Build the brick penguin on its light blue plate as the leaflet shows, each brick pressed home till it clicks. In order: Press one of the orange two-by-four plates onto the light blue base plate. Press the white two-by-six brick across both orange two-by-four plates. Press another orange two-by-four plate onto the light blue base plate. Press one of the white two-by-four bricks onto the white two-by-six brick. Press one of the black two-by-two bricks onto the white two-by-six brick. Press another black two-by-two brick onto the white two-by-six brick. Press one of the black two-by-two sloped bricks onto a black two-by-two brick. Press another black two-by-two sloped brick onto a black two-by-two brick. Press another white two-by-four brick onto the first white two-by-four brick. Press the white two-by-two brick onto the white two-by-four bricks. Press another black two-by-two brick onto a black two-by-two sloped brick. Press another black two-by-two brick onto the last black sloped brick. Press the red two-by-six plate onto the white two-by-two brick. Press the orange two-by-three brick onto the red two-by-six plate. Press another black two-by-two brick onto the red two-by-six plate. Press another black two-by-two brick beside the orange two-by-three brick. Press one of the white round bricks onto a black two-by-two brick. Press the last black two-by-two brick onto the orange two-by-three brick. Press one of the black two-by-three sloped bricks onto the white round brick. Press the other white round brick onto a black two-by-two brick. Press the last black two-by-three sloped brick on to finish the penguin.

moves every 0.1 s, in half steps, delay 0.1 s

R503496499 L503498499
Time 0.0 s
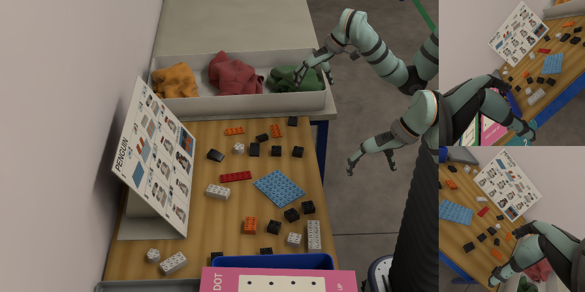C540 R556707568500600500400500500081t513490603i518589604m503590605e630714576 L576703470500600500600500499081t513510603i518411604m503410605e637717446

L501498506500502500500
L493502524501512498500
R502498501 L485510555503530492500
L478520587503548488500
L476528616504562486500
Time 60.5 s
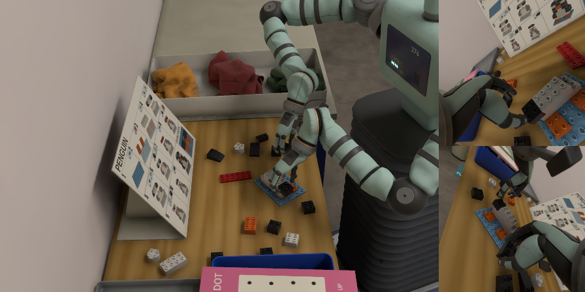C540 R533749544501600500434501425026t513518604i520557605m505557605e531682630 L528746503500600500582500557042t512489604i520434605m505434605e598721463

R434484430500526500500e485500425 L458488415m500499500
R443496441499518502500e492506437 L455502434
R457508457499510502500 L458510458
R476506479499504502500 L476506482
L495500497
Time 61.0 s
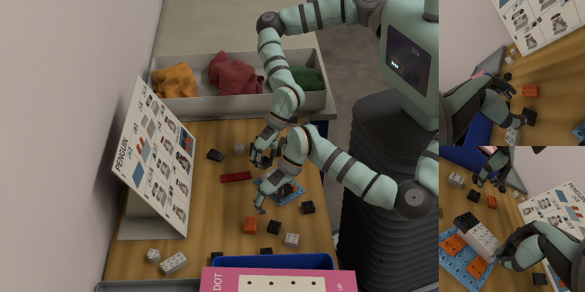C540 R516747526501600501419501442026t513518604i520557605m505557605e528682613 L517745483501600500582499557044t512489604i520433605m505433605e597712454

R503498502
hold
hold
hold
hold
R503498502
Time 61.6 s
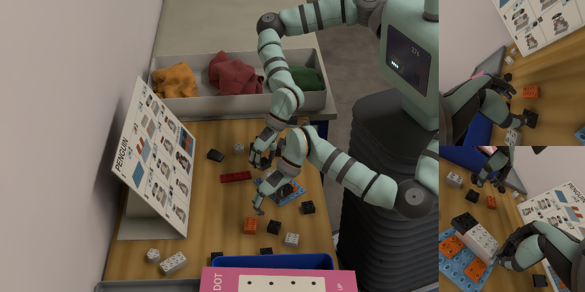C540 R516747526500600500419500442026t513518604i520557605m505557605e528683612 L517745483500600500582500557044t512489604i520433605m505433605e597712453

hold
hold
R502498501
hold
R502508501
R504526501m500488496
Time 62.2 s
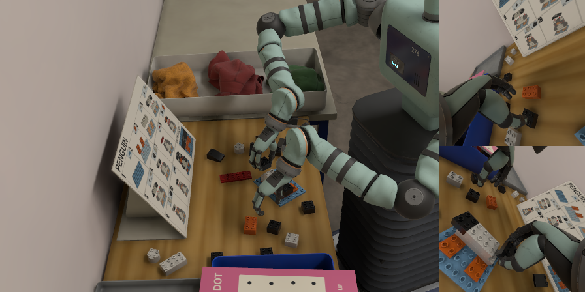C540 R516747527500600500419500442026t513518604i520557605m505557605e528683612 L517745483500600500582500557044t512489604i520433605m505433605e597712453

R507530500
R506520499
R503510499
R503504499
R502510501
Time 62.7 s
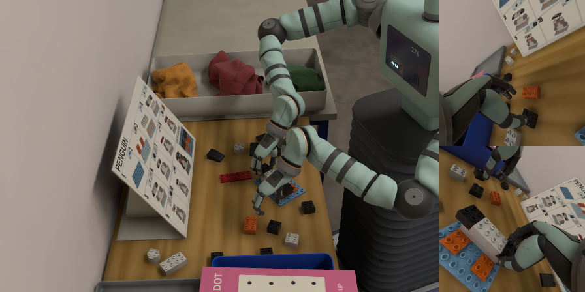C540 R517753526500600500419500442026t513518604i520557605m505557606e529687611 L517745483500600500582500557044t512489604i520433605m505433605e597712453

R502522501
R502524501
R503522502
hold
hold
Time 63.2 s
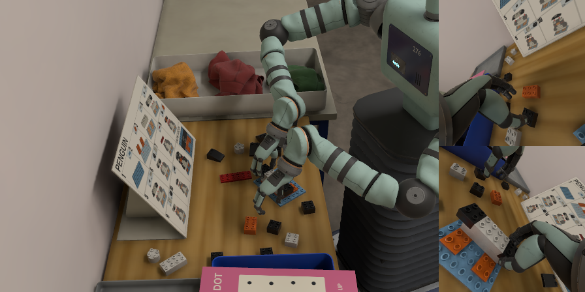C540 R517755526499600500419499442026t512518604i519556605m505556605e529689611 L517745483500600500582500557044t512489604i520433605m505433605e597712454

hold
R503508502t501513497i500494498m500494498
R503498502t500501500i500500501m500500501
R503498502t500499500i500501500m500501500
Rt500499500i500501500m500501500
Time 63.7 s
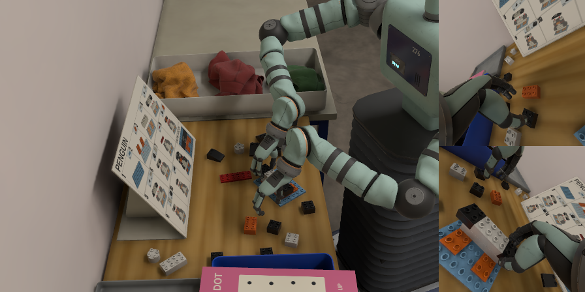C540 R517755526500600500419500442026t512517604i520557605m506556605e529688611 L517745483500600500582500557044t512489604i520433605m505433605e597712454

Rt500499500i500502500m500502500
R503494502t500498500i500503500m500503500
R498474506500502500500t500492500i500511500m500511500e494480501
R492456516t500490500i500513500m500514500e491464513
R481460547500504500500t500493500i500510500m500511500
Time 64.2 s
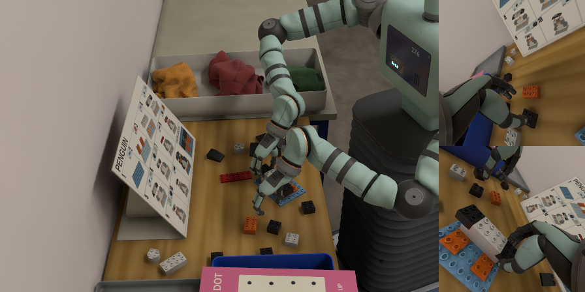C540 R516752527500600500418500442035t512514604i520562606m506561605e529686612 L517745483500600500582500557044t512489604i520433605m505433605e597712453

R471472579500508500500m500505500
R474488596500510500500
R484500600500510500500
R496506600500510500500
R507512598501508498500e530486578
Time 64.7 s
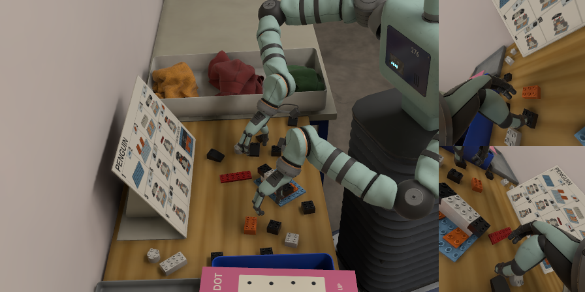C540 R510747547500600500414500448052t512507604i520571606m506572605e531680631 L517745483500600500582500557044t512489604i520433605m505433605e597712453

R519518597503508499500e535488574
R528522591502510501500e538494566
R530524573500508500500
R528522552501506498500
R517512526
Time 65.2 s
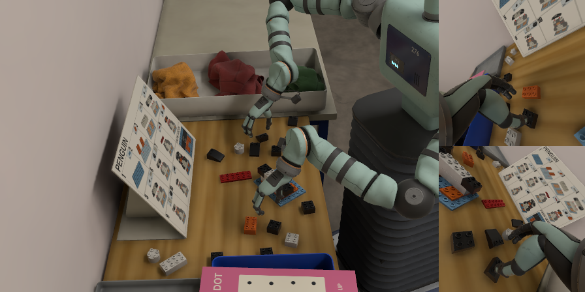C540 R515753573500600500411500455052t512506604i520571606m506572605e541677651 L517745483500600500582500557044t512489604i520433605m505433605e597712453

R506502506
hold
hold
hold
hold
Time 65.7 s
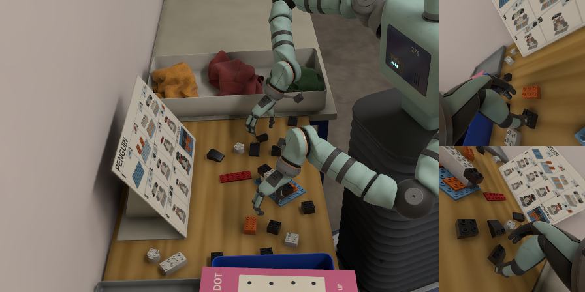C540 R517755576500600500410500457052t512506604i520571606m506572605e543677654 L517745483500600500582500557044t512489604i520433605m505433605e597712454

hold
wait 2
R504518498499500502500
R504536498
R503534499
R503522499
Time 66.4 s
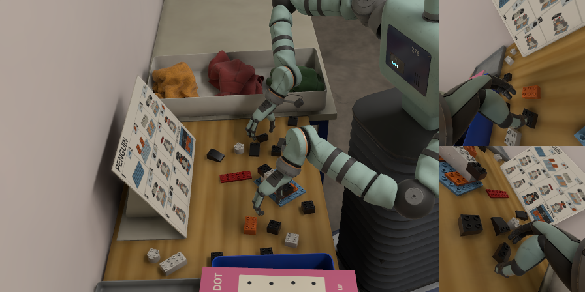C540 R517760576500600500410500457052t512506604i520571606m506572605e543681653 L517745483500600500582500557044t512489604i520433605m505433605e597712454

R503510499
hold
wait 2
Rt501507500i500496500m500495500
hold
Ri500496500m500495500
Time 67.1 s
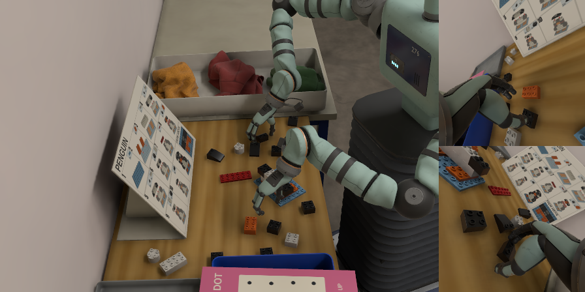C540 R517762576500600500410500457051t512507604i520571606m506571605e543683652 L517745483500600500582500557044t512489604i520433605m505433605e597712454

Rt500505500i500495500m500495500
Ri500495500m500495500
Rt500504501i500495500m500495500
Rt500504500i500494500m500495500
Rt500504500i500494500m500495500
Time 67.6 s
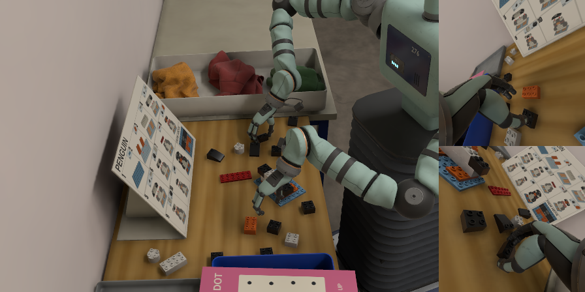C540 R517762576500600500410500457036t513515604i520564606m506564605e543683652 L517745483500600500582500557044t512489604i520433605m505433605e597712454

Rt500504500i500494500m500495500
Rt500499500m500494500
Rt500505499i500497499m500498499
Rt501516496i499494498m500495497
Rt502526493i499490497m499492496
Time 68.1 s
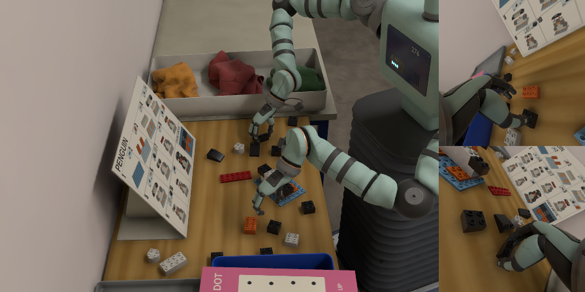C540 R517762576500600500410500457029t513516605i520558606m506557606e543683652 L517745483500600500582500557044t512489604i520433605m505433605e597712454

Rt502525492i499489497m499490496
Rt502524492i499487496m499488496
hold
hold
hold
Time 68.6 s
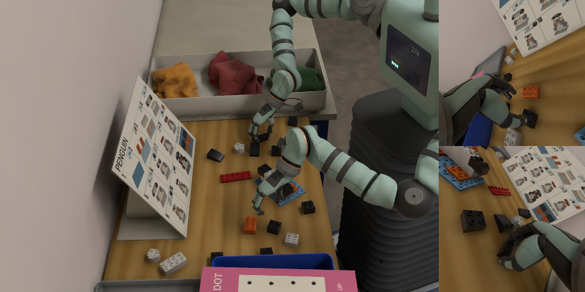C540 R517762576500600500410500457026t513519604i520558605m505558605e543683652 L517745483500600500582500557044t512489604i520433605m505433605e597712454

hold
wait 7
R501472498
R503446495500498500500
R504430483500496500500e489456498
R502420468500494500500
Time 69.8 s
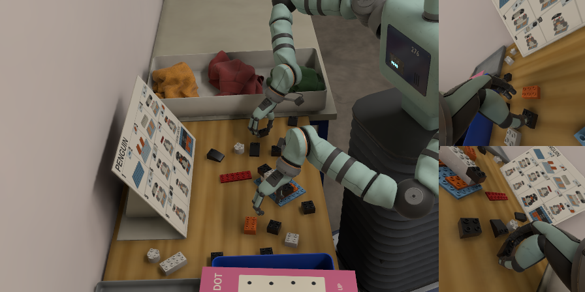C540 R517755575500600500410500456026t513519604i520558605m505558605e543680653 L517745483500600500582500557044t512489604i520433605m505433605e597712454

R501432445500494500500
R499452425501494498500
R500472413501494498500
R502488407500494500500
R503494406499494502500e466516415
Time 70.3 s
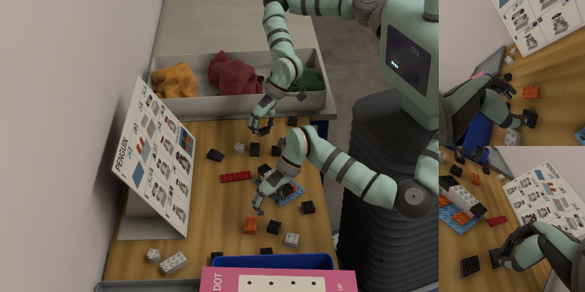C540 R517742556500600500413500451026t513519604i520558605m505558605e535675642 L517745483500600500582500557044t512489604i520433605m505433605e597712453

R503496408499494502500
R503500408500494500500
R502504410500494500500
R502512429499496502500
R503518452499496502500
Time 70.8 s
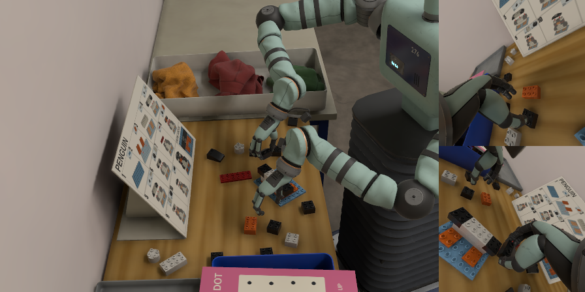C540 R517743531501600501416501446026t513519604i520558605m505558605e528680618 L517745483500600500582500557044t512489604i520433605m505433605e597712453

R504512476
hold
Rt503524492i498487496
hold
hold
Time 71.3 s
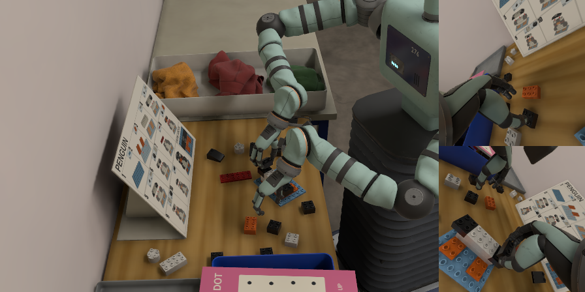C540 R517745526500600500417500445026t513519604i520558605m505558605e528683612 L517745483500600500582500557044t512489604i520433605m505433605e597712453

hold
R500506500
R499514502
R499514502
R500510500
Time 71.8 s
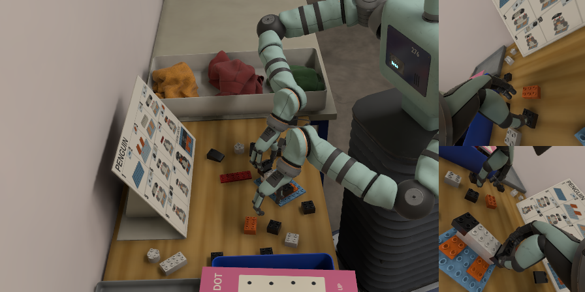C540 R517748526500600500417500445026t513519604i520558605m505558605e528684612 L517745483500600500582500557044t512489604i520433605m505433605e597712453

R502506501
R502506501
R503514499
R503522499
R503518502
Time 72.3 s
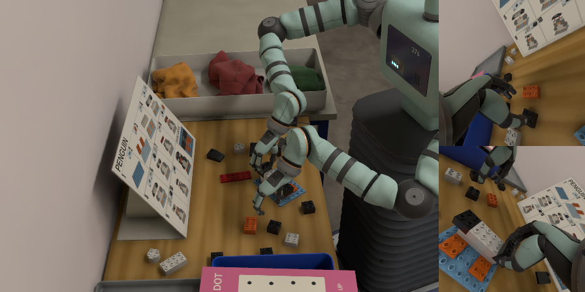C540 R517750526500600500417500445026t512519604i520557605m505557605e529686611 L517745483500600500582500557044t512489604i520433605m505433605e597712453

R503516502
hold
hold
R503506502t502518495i499491498m500492497e499496497
R503498502t501506499i500497499m500497499
R502498501t500499500i500501500m500501500
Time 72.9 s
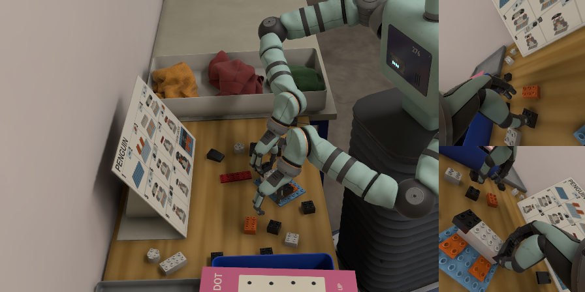C540 R517750526500600500417500445026t512519604i520557605m505558604e529686611 L517745483500600500582500557044t512489604i520433605m505433605e597712454

R503498502t500499500i500501500
Rt500499500i500502500m500502500
R503494502t500498500i500502500m500502500
R502478501t500495500i500506500m500506500
R500462500t500490500i500512500m500512500
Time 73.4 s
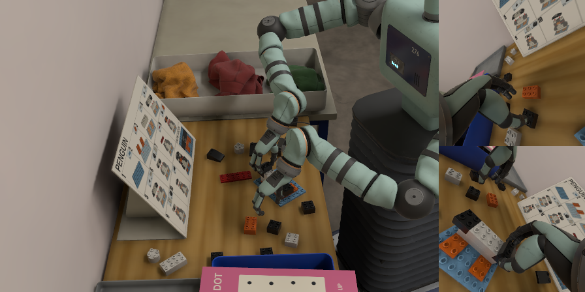C540 R517750526500600500417500445031t512516604i520560605m505560605e528685611 L517745483500600500582500557044t512489604i520433605m505433605e597712453

R503454499
R503456499
R502472501
R502488501
hold
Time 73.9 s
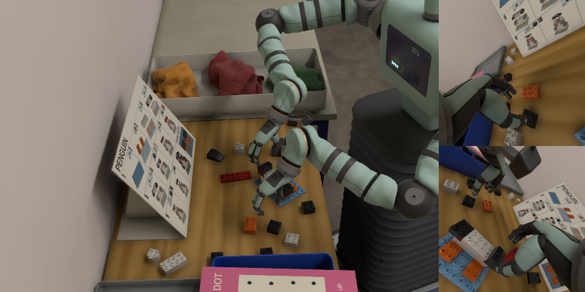C540 R517740526500600500417500445052t512507604i520572605m505572605e527679612 L517745483500600500582500557044t512489604i520433605m505433605e597712453

Rm500500501
hold
B500505494
B501514482
B503525470
B505534459
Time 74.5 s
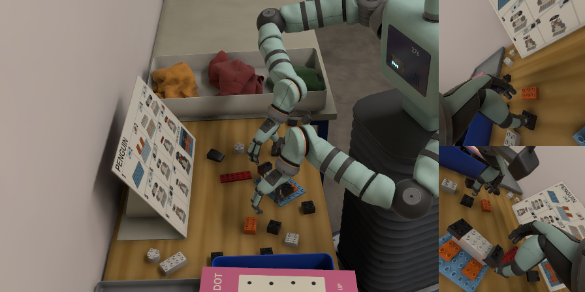C540 R517740528500600500415500447053t512506604i520572605m505572606e529679612 L515745484500600500584500555044t512489604i520433605m505433605e595712452

B506542448
B507549439
B508554433
R502498501 B509558429
B509559427
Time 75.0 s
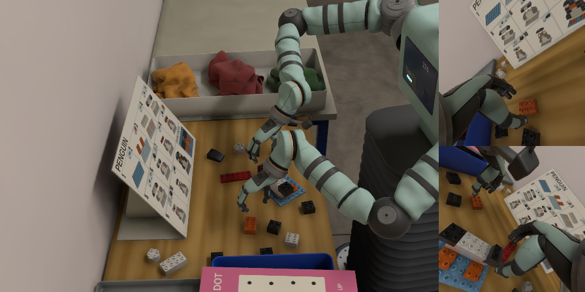C540 R517740528500600500406500466053t512506604i520572605m505572606e547679608 L506745485500600500593500536044t512489604i520433605m505433605e578712438

B509559426
B509558427
B508555432
B507550438
B506544446
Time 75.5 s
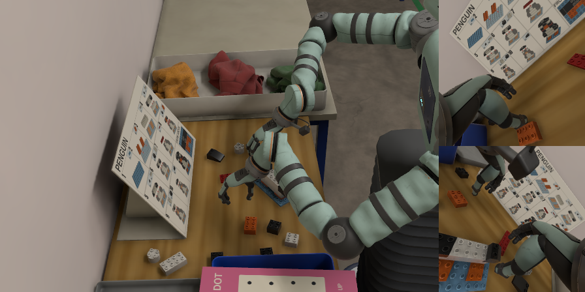C540 R517740529500600500400500491053t512506604i520572605m505572606e568679599 L496745491500600500599500511044t512489604i520433605m505433605e551712426

B505536456
B504527467
B502517479
B500507491
hold
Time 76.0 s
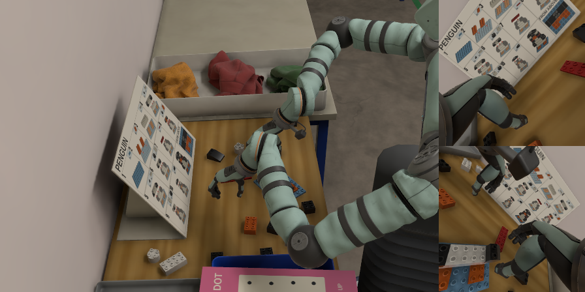C540 R517740529500600500400500508053t512506604i520572605m505572606e579679591 L490745495500600500600500494044t512489604i520433605m505433605e535712423

hold
hold
hold
hold
hold
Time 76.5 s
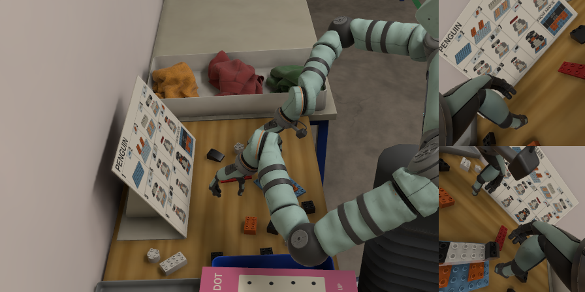C540 R518740530500600500400500509053t512506604i520572605m505572606e579679590 L490745496500600500600500493044t512489604i520433605m505433605e535712423

hold
hold
R512488522500502500500 L492486487500510500500t500502500i500498500m500498500
R521480548500504500500 L477476470500520500500
R532488572500506500500 L463482454500528500500
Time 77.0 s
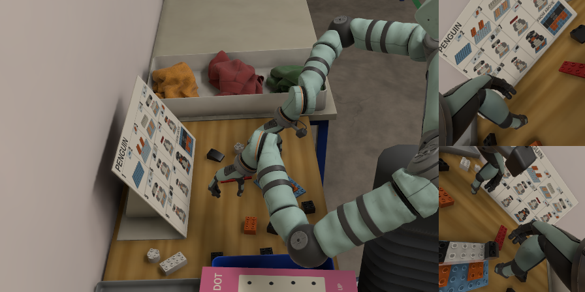C540 R518740531500600500400500509053t512506604i520572605m505572606e580678592 L490745496500600500600500492044t512489604i520433605m505433605e534711421

R541502590500506500500 L453494440500534500500
R544512597500506500500 L448502434500536500500
R543516598500506500500 L446506433502536501500
R541520597500506500500e573486539 L446510433502536501500
R541522597501508498500e572484533 L447514436500536500500
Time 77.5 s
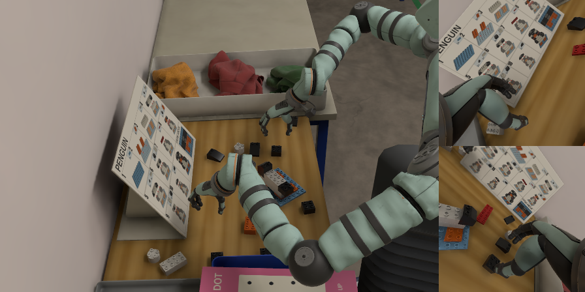C540 R527740553500600500401500514053t512506604i520572605m505572606e599676607 L477743481500600500593499463047t512491604i520431605m505431605e534704405

R542524595501508498500e569488527 L447518436500536500500
R542528595500506500500e567488523 L447520436499538502500
R541530597500506500500 L448522437501538503500
R539530593500506500500 L452524439502536501500
R534528575502506501500 L460522449499530502500
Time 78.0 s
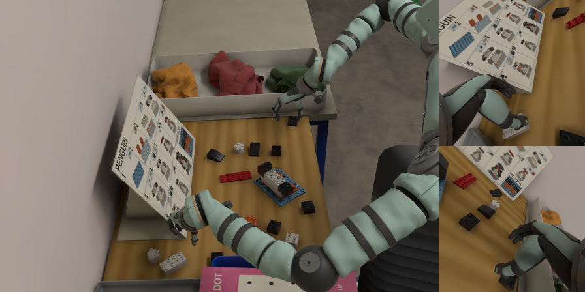C540 R540749583500600500402500521053t512506604i520572605m505572606e619672615 L460749461500600500572500431047t512491604i520431605m505431605e534700399

R525524555502506501500 L471522464499524502500
R513512531 L486512481499514502500
R506502509 L498502492
R503498499
hold
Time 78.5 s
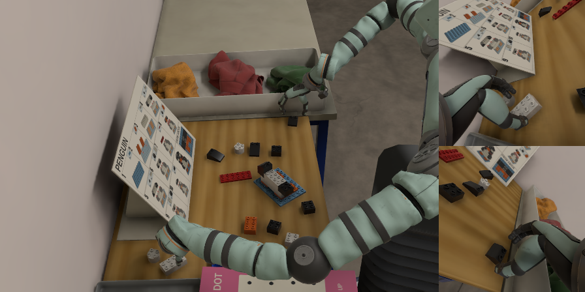C540 R545754597500600500403500525053t512506604i520572605m505572606e626671616 L453754453500600501558500419047t512491604i520431605m505431605e532701405

R501500498t500504501i500496501m500497500 L503500499
R499518497t500507501i500494501m500495500 L501518498
R499536497 L501536498
R499534497i500495500m500495500 L501534498
R501522498t500504500i500494500m500494500 L503522499
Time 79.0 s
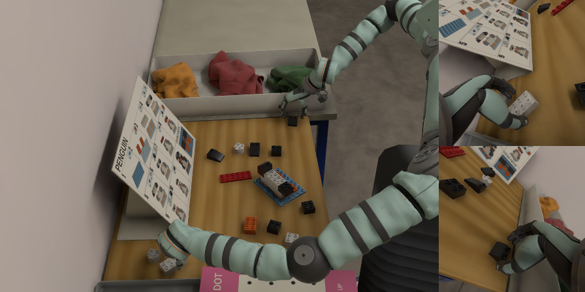C540 R545758596500600500403500525045t512510605i520568606m505569606e625675615 L453757453500600500558500419047t512491604i520431605m505431605e532702407

R501508498500500500500i500494500 L503510499
R503500499t500504500i500494500m500494500 L503500499
Rt500505500i500493500m500494500
Rt500505500i500493500m500494500
Rt500502500m500494500
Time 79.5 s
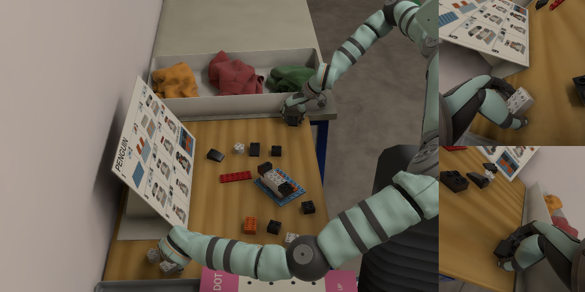C540 R545762596500600500403500525031t512516605i520559606m505560606e624677615 L453762453500600500559500419047t512491604i520431605m505431605e532704408

Rt501506499i500496499m500498499
Rt502516496i499492497m500494497
Rt503526493i498489496m500491496
Rt503527492i498487496m500489496
Rt502527492i498486496m499488496
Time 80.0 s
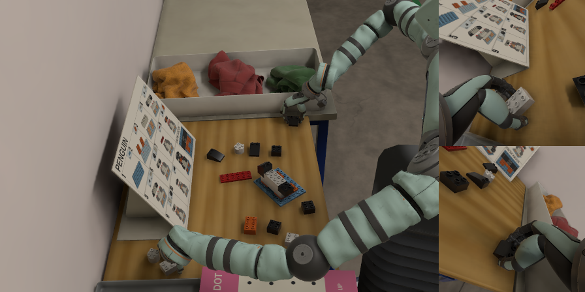C540 R545762596500600500403500525027t512517605i520556606m505557605e624677615 L453762453500600500559500419047t512491604i520431605m505431605e532704408

Lt500496500i499503500m500502500
Lt500494500i499505500m500504500
Rt503526491 Li500505500
Lt500495500i500505500m500504500
Lt500496500i500505500m500504500
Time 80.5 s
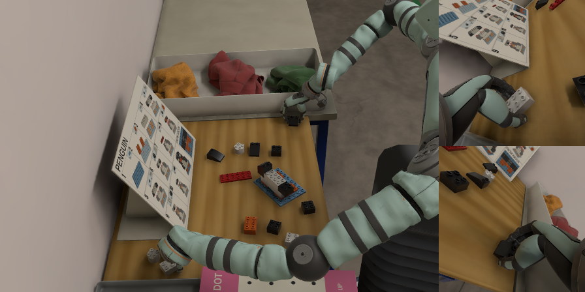C540 R545762596500600500403500525026t512518605i520556606m505557605e624677615 L453762453500600500559500419040t512486604i520435605m505434605e532704408

Lt500496500m500504500
Lt500496500i500504500m500504500
Lt500496500i500504500m500504500
Lt500496500m500504500
Lt500501500i500499500m500504500
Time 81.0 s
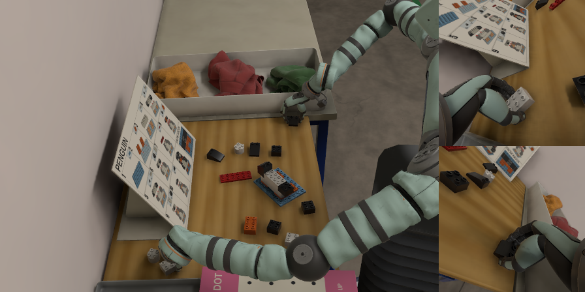C540 R545762596500600500403500525026t512518604i520556606m505557605e624677615 L453762453500600500559500419030t512482604i520440605m505439605e532704408

Lt501495499i500502500m500501500
Lt501485497i499506499m500504499
Lt502476493i499511498m500508497
Lt502476492i499511497m500510496
Lt502476492i499513496m499512496
